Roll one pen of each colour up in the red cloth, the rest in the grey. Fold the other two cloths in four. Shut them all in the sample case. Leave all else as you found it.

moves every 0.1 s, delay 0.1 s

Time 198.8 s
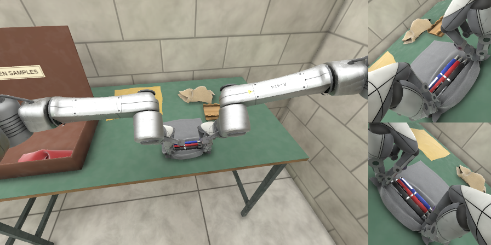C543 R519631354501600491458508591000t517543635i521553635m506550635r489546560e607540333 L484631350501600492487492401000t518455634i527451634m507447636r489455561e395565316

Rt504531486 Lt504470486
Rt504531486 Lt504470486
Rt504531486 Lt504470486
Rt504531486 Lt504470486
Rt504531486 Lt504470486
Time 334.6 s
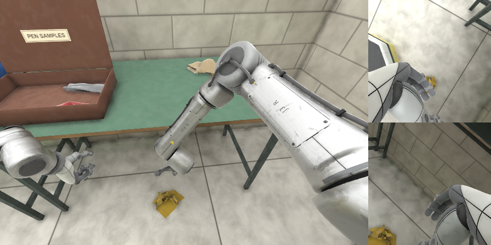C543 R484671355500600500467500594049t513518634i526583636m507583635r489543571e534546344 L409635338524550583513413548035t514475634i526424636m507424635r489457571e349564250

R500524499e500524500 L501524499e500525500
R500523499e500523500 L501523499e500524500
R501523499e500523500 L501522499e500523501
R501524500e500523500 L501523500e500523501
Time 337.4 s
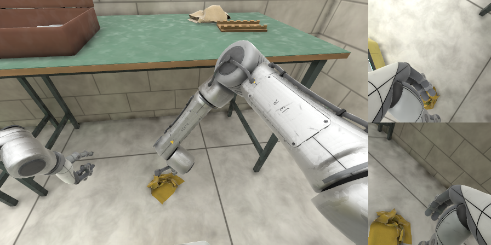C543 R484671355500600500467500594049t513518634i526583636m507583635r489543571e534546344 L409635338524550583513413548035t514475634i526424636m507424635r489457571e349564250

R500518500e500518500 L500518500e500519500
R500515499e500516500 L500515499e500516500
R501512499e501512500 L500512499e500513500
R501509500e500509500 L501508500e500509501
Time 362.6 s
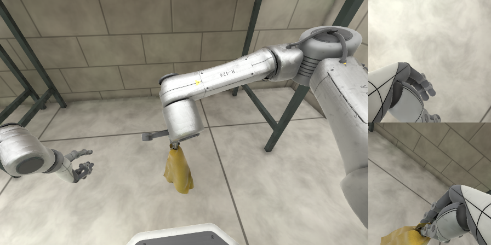C543 R491613344500600501484499599000t517544635i526558637m508553636r489547560e574538346 L408633339524550583513413548035t514475634i526424636m507424635r489457571e348563250

R500480500t503526489e501480500 L500480499e500480500
R500477499t503527489e501478499 L500477500e500480499
R500479499t503527489e501480499 L500479500e500481499
R500483500t503526489e501483500 L500483500e500483500
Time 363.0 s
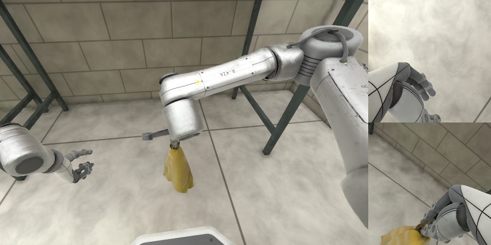C543 R491612344500600501484499599000t517544635i526558637m508553636r489547560e574537345 L409632338524550583513413548035t514475634i526424636m507424635r489457571e348562250

R501484500t503526489e501484500 L500484500e500484500
R501482500t503526489e501483500 L501482500e500483500
R500481500t503527489e501481500 L500481499e501481500
R500483500t503527489e500481500 L500483499e500482500
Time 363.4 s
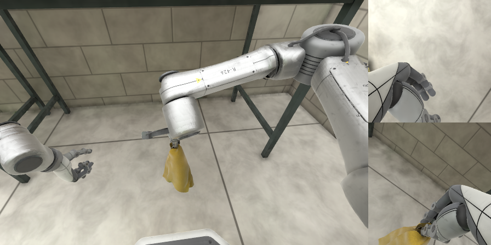C543 R491612344500600501484499599000t517544635i526558637m508553636r489547560e574537345 L409632339524550583513413548035t514475634i526424636m507424635r489457571e348562250

R500483499t503526489e500483500 L500483500e500483500
R500483499t503526489e501483500 L501482500e501483500
R500482499t503526489e501482500 L501482500e501481500
R500481500t503527489e501480500 L500481500e500480500
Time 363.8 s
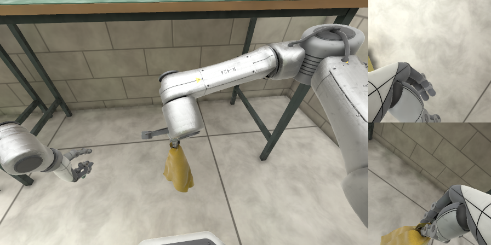C543 R491612344500600501484499599000t517544635i526558637m508553636r489547560e574537345 L409631339524550583513413548035t514475634i526424636m507424635r489457571e348562250

R501482500t503527489e501481500 L500482500e500482500
R501481500t503526489e501480500 L500480499e500481500
R500482499t503526489e500481500 L500482499e500481500
R500483499t503526489e500483500 L500483500e500483500
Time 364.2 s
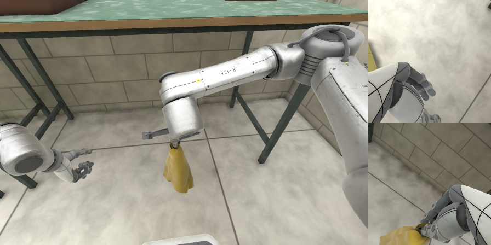C543 R491612344500600501484499599000t517544635i526558637m508553636r489547560e574537345 L409632338524550583513413548035t514475634i526424636m507424635r489457571e348562250

R500485499t503527489e501484500 L501485500e501484500
R501483500t503527489e501482500 L501482500e500483500
R500481500t503526489e501481500 L500481500e500482500
R500482500t503526489e501482500 L500482499e500482500
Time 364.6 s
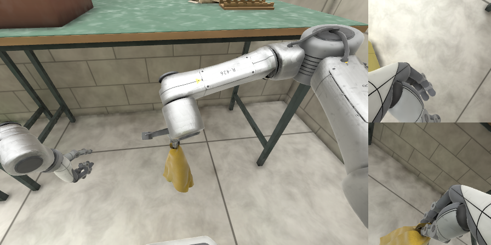C543 R491612344500600501484499599000t517544635i526558637m508553636r489547560e574537345 L409632339524550583513413548035t514475634i526424636m507424635r489457571e348562250

R500484499t503526489e501484500 L500484499e501483500
R501484499t503527489e501484500 L501484500e500484500
R501484499t503527489e501483500 L501484500e500484500
R500483500t503526489e501482500 L500482499e501482500
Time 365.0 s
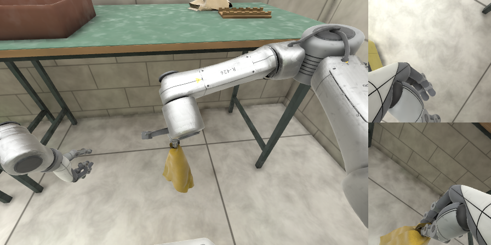C543 R491612344500600501484499599000t517544635i526558637m508553636r489547560e574537345 L409632339524550583513413548035t514475634i526424636m507424635r489457571e348562250

R500483500t503526489e500482500 L500482499e500482500
R500483499t503526489e501483500 L500483500e501483500
R501483499t503527489e501483500 L501483500e500483500
R500481499t503527489e501481500 L501481500e500482500
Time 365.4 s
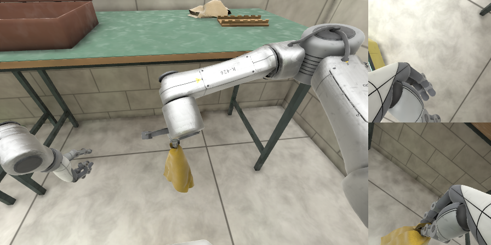C543 R491612344500600501484499599000t517544635i526558637m508553636r489547560e574537345 L409632338524550583513413548035t514475634i526424636m507424635r489457571e348562250

R500482500t503526489e501482500 L500482499e500483500
R500486500t503526489e501485500 L500486499e501485500
R501485499t503526489e501485500 L500485500e500485500
R501484499t503527489e501484500 L501484500e500484501
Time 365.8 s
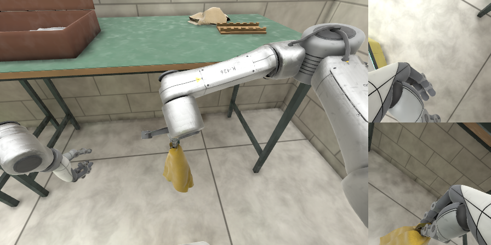C543 R491612344500600501484499599000t517544635i526558637m508553636r489547560e574536345 L408631338524550583513413548035t514475634i526424636m507424635r489457571e348562250

R501484500t503527489e501484500 L501484499e500484500
R500484500t503526489e500483500 L500484499e501483500
R500483499t503526489e500483500 L500483500e500483500
R500485499t503526489e501484500 L500484500e501484500
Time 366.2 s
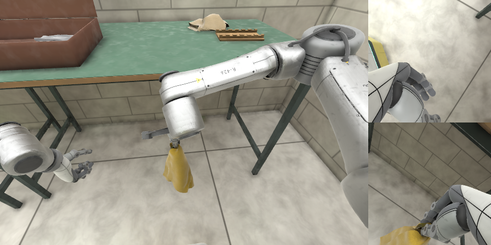C543 R491612344500600501484499599000t517544635i526558637m508553636r489547560e574537345 L409632338524550583513413548035t514475634i526424636m507424635r489457571e348562250

R501485499t503527489e501484500 L501484500e500485500
R501484499t503527489e501483500 L501484499e500484500
R501484499t503526489e501484500 L501484499e500484500
R500483500t503526489e501483500 L500483499e501483500
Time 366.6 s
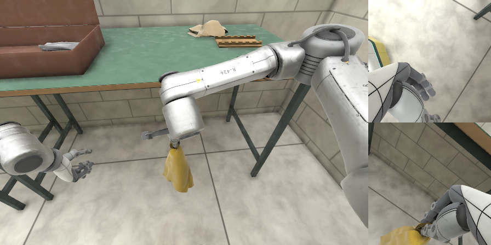C543 R491612344500600501484499599000t517544635i526558637m508553636r489547560e574536345 L409632338524550583513413548035t514475634i526424636m507424635r489457571e348562250

R500483500t503526489e500483500 L500483500e500483500
R500483499t503527489e501482500 L500483500e500483500
R501485499t503527489e501484500 L501485500e500485500
R501483500t503526489e501483500 L501483499e500483500
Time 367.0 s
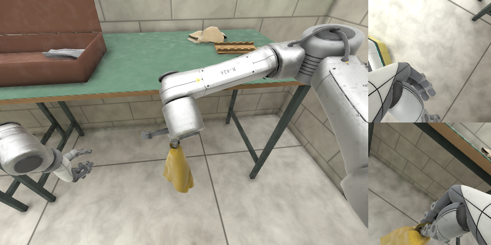C543 R491612344500600501484499599000t517544635i526558637m508553636r489547560e574536345 L409632339524550583513413548035t514475634i526424636m507424635r489457571e348562250

R500482500t503526489e501482500 L500482499e501481500
R500482499t503526489e500482500 L500482499e500482500
R500485499t503527489e500484500 L500484500e500484500
R501486499t503527489e501485500 L501485500e501486500
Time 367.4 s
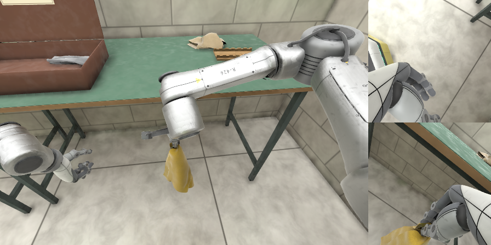C543 R491612344500600501484499599000t517544635i526558637m508553636r489547560e574537345 L408632338524550583513413548035t514475634i526424636m507424635r489457571e348562250

R501487499t503526489e500485501 L501487499e501485501
R501490499t503526489e500488501 L501490499e501487501
R500495499t503526489e501493501 L500494499
R500498500t503527489
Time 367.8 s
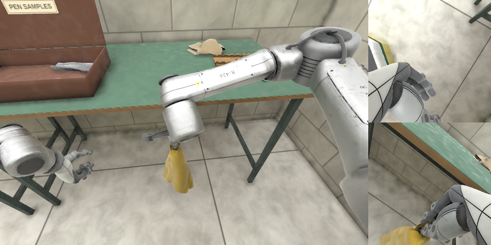C543 R491614344500600501484499599000t517544635i526558637m508553636r489547560e574538346 L409634339524550583513413548035t514475634i526424636m507424635r489457571e348563250

Rt503527489
Rt503526489
Rt503526489
Rt503526489
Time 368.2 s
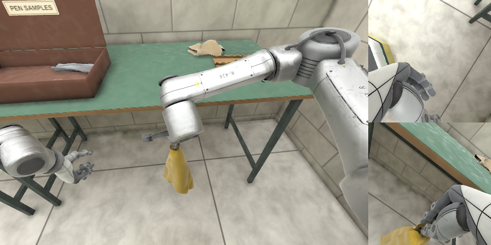C543 R491614344500600501484499599000t517544635i526558637m508553636r489547560e574538346 L408634338524550583513413548035t514475634i526424636m507424635r489457571e348563250

Rt503527489
R501500499t503527489
Rt503526489
Rt503526489
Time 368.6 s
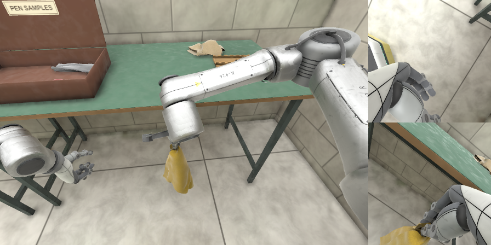C543 R491614344500600501484499599000t517544635i526558637m508553636r489547560e574538346 L408634338524550583513413548035t514475634i526424636m507424635r489457571e348563250

R500499499t503526489 L501499499
R500496499t503527489e501496500 L501496499e500497501
R501493499t503527489e501492500 L501493500e500492501
R501489499t503526489e501489500 L500489500e500488501
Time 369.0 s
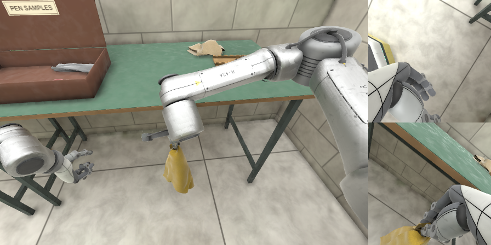C543 R491613344500600501484499599000t517544635i526558637m508553636r489547560e574538345 L409633338524550583513413548035t514475634i526424636m507424635r489457571e348563250

R501486499t503526489e501486500 L500485500e500486500
R500482499t503526489e501483500 L500481499e500484500
R500478500t503527489e501480499 L501478499e500481499
R501481500t503527489e501482500 L501481499e500483500
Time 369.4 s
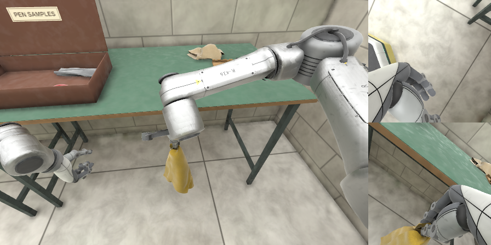C543 R491612344500600501484499599000t517544635i526558637m508553636r489547560e574538345 L408632338524550583513413548035t514475634i526424636m507424635r489457571e348563250

R501481499t503526489e501480500 L501481500e500481501
R501481499t503526489e501481500 L500481500e500481501
R500482499t503526489e501482500 L500482499e500482500
R500484499t503527489e501484500 L500484499e501483500
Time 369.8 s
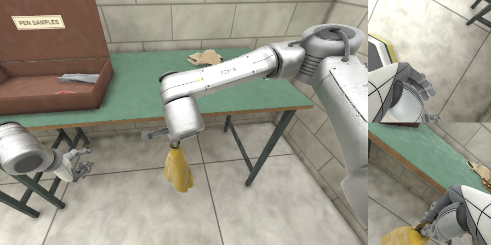C543 R491612344500600501484499599000t517544635i526558637m508553636r489547560e574537345 L408631339524550583513413548035t514475634i526424636m507424635r489457571e348563250

R500484499t503527489e501484500 L501484499e501483500
R501483500t503526489e501482500 L501483500e500484500
R501483499t503526489e501482500 L501482499e500483500
R501484499t503526489e501483500 L500484499e500484500
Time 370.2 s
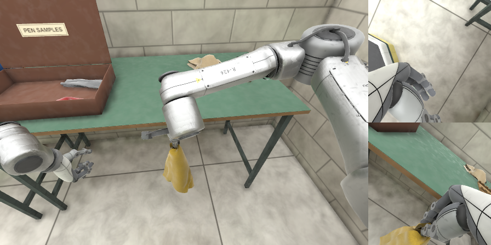C543 R491612344500600501484499599000t517544635i526558637m508553636r489547560e574538345 L409632339524550583513413548035t514475634i526424636m507424635r489457571e348563250

R501485499t503527489e501485500 L501485499e501485500
R500482500t503527489e501482500 L501482500e501482500
R500481499t503526489e500480500 L501480500e501479501
R501481499t503526489e500479500 L500480499e500480501
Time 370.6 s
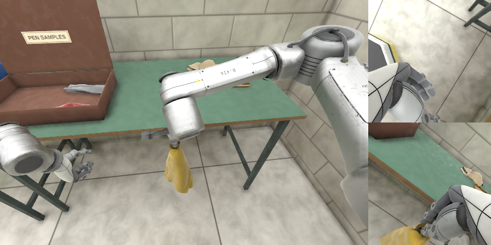C543 R491612344500600501484499599000t517544635i526558637m508553636r489547560e574538345 L409632339524550583513413548035t514475634i526424636m507424635r489457571e348563250

R501481499t503526489e501481500 L500481499e500482500
R501480499t503527489e501481500 L501481499e500482500
R500480499t503527489e501480500 L501480499e501480500
R500481499t503526489e500480500 L501480499e501480500
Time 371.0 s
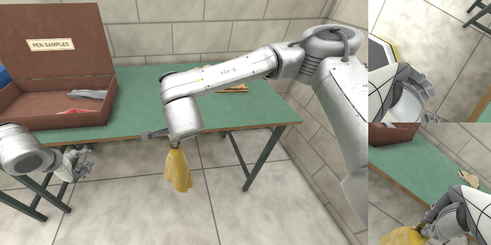C543 R491612344500600501484499599000t517544635i526558637m508553636r489547560e574538345 L409632338524550583513413548035t514475634i526424636m507424635r489457571e348563250

R501481499t503526489e501480500 L500481499e501481500
R501479499t503526489e501479500 L500479499e500479501
R501481499t503527489e501481500 L501481499e500481501
R501482499t503527489e501482500 L501482500e500482501
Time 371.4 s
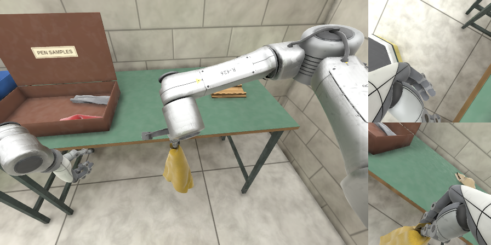C543 R491612344500600501484499599000t517544635i526558637m508553636r489547560e574538345 L408631338524550583513413548035t514475634i526424636m507424635r489457571e348563249

R501482500t503526489e501481500 L501482500e500482501
R500481500t503526489e501481500 L501481499e500481500
R500483499t503526489e500482500 L501483499e500483500
R501484498t503527489e501483500 L500483499e501483500
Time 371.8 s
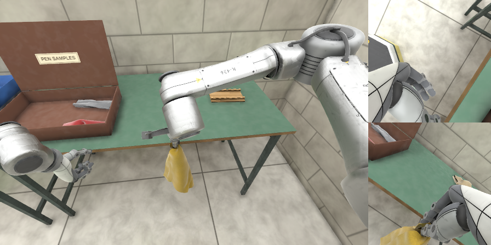C543 R491612344500600501484499599000t517544635i526558637m508553636r489547560e574538345 L409632338524550583513413548035t514475634i526424636m507424635r489457571e348563250

R501483499t503527489e501483500 L500483499e500483500
R501484499t503526489e501484500 L501484499e500484500
R501485499t503526489e501484500 L501485499e501485500
R501482499t503526489e501482500 L501481500e500482501
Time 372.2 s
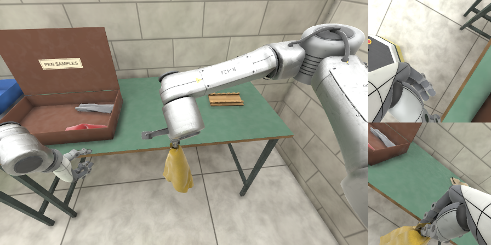C543 R491612344500600501484499599000t517544635i526558637m508553636r489547560e574537345 L409632338524550583513413548035t514475634i526424636m507424635r489457571e348563250

R500482499t503527489e501482500 L501481500e500482501
R500484499t503527489e500484500 L501484499e500485500
R501485499t503526489e501484500 L501485499e500485500
R501485499t503526489e501484500 L500485499e500484500
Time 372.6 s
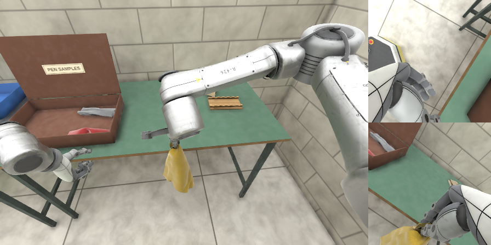C543 R491612344500600501484499599000t517544635i526558637m508553636r489547560e574537345 L409631338524550583513413548035t514475634i526424636m507424635r489457571e348562250

R501485499t503526489e501485500 L500485499e501484500
R501484499t503527489e501484500 L501484499e500484500
R501484499t503527489e501484500 L501484499e501485500
R501485499t503526489e500484500 L501485499e501484500
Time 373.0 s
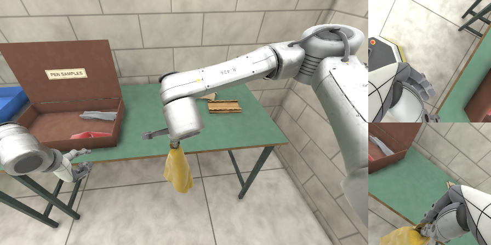C543 R491612344500600501484499599000t517544635i526558637m508553636r489547560e574537345 L409632338524550583513413548035t514475634i526424636m507424635r489457571e348563250

R500487499t503526489e499484501 L501487499e501484501
R500491499t503526489e500489501 L501491499e501488502
R501495499t503527489e500494500 L501495499
Rt503527489
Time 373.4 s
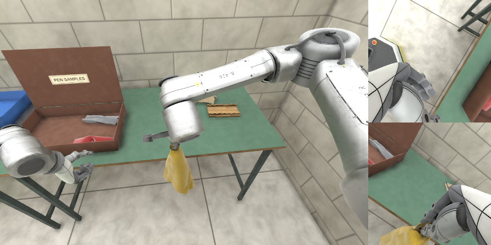C543 R491614344500600501484499599000t517544635i526558637m508553636r489547560e574539346 L409634338524550583513413548035t514475634i526424636m507424635r489457571e349563250

Rt503526489
Rt503526489
Rt503526489
Rt503527489
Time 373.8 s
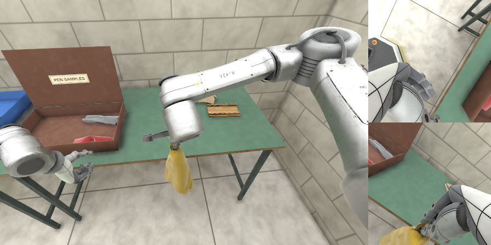C543 R491614344500600501484499599000t517544635i526558637m508553636r489547560e574538345 L409634338524550583513413548035t514475634i526424636m507424635r489457571e349563250

Rt503527489
Rt503526489
Rt503526489
R501499499t503526489 L502499499501501501500t500503500i500497500m500497500
R502496500500500502500t503527489 L505498499504503503500t499506500i500493500m500494500
R503492502499500503500t503527489 L508498499507506504500t499509500i500490500m500491500
R504488502499500503500t503526489 L512498499510509506500t498509500i500490500m500490500
R505486503500500503500t503526489 L514497499512510507500
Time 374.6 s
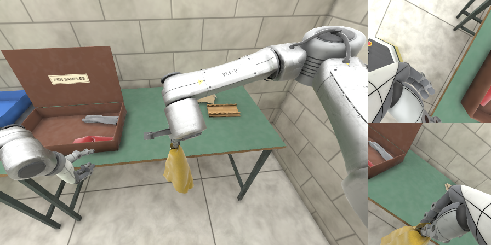C543 R492612344498600500484500599000t517544635i526558637m508553636r489547560e576537345 L410633339526547585518412543046t513480634i526417636m507418635r489457571e349563250

R505486503500500504500t503527489 L514497499512510508500
R505486503499500504500t503527489 L514497500512510508500
R505486503499500504500t503527489 L514497500512511508500
R505485504500500504500t503527489 L514497500512511508500
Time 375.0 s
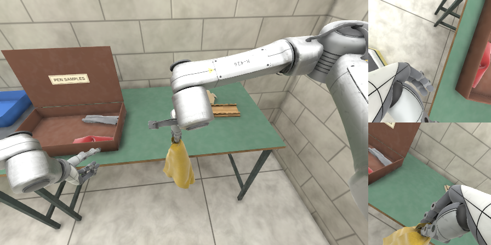C543 R493606346493600499484500599000t517544635i526558637m508553636r489547560e582534343 L416631339534535587534409524059t512486634i526411636m507411635r489457571e349566250

R505485503500500504500t503527489 L514498499512510507500
R504486503499500504500t503527489 L514497499513510507500
R505486503499500504500t503527489 L514497500513510508500
R505486503500500504500t503527489 L513497500512510508500
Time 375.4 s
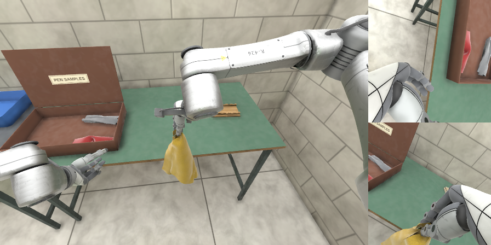C543 R494600348487599498484500599000t517544635i526558636m508554636r489547560e588532341 L422629340544524586546411501059t512487634i526411636m507411635r489457571e349570249

R505486504500500504500t503527489 L513497500512510508500
R504486503499500504500t503527489 L514498500512511507500e502516493
R504486503499500504500t503527489 L515498500512511507500e504531482
R505486503500500504500t503527489 L514497500512511507500e509549468
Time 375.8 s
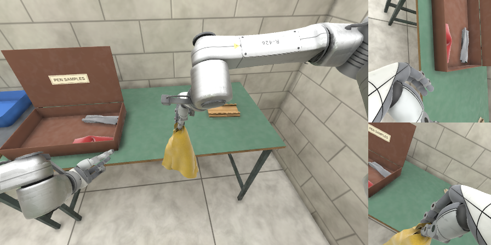C543 R496593350482598497484500599000t517544635i526558637m509554636r489547560e594530338 L428628340555515582555419478059t512487634i526411636m507411635r489457571e350575248

R505486503500500503500t503527489 L513497500513510508500e514557462
R505486503500500504500t503526489 L511497500513510508500e517553464
R504486503499500504500t503526489 L512497501513510507500e518544470
R505487503499500504500t503526489 L513497501513510507500e517535477
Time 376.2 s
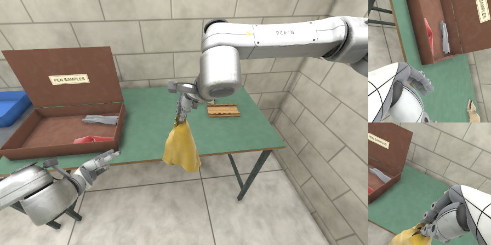C543 R497587352476597497484500599000t517544635i526558637m509554636r489547560e600528335 L434626341566509574559432456059t512487634i526411636m507411635r489457571e355595235

R505486503500500504500t503526489 L513497501513510507500e515527484
R505486503500500504500t503526489 L513497501513510507500e512520489
R504486503499500504500t503526489 L513496501513510507500e509514494
R504486504499500504500t503526489 L513496501512510507500e506509499
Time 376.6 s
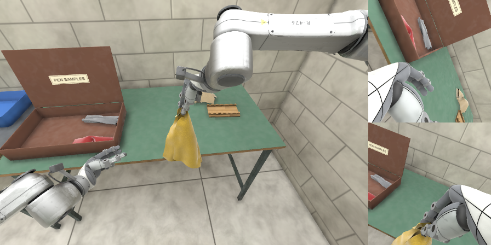C543 R499581353471596496484500599000t517544635i526558637m509554637r489547560e604527332 L440625341576505565557449436059t512487634i526411636m507411635r489457571e361607227

R505486504500500504500t503526489 L513497501512510507500e504506502
R505486503500500504500t503526489 L514496501512511507500e502503505
R505487503499500504500t503526489 L514496501512511508500e501501508
R504487503499500504500t503526489 L514496501512511508500e500499511
